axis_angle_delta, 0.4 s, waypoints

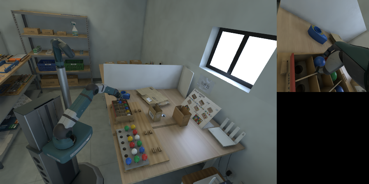R 97 726 849, -1 7 -100, 10 99 7, 25, tips 15 19 125, 15 73 125, 7 45 63. Base. Camera 692 -426 1761, -27 82 -51, 93 37 10

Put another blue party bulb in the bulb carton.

position: 0.0 0.0 0.2; gripper: 3.1; thumb: 0.0 -0.4 0.0; index: 0.0 0.3 0.0; middle: 0.0 0.0 0.0
base: 0.0 0.0 0.0
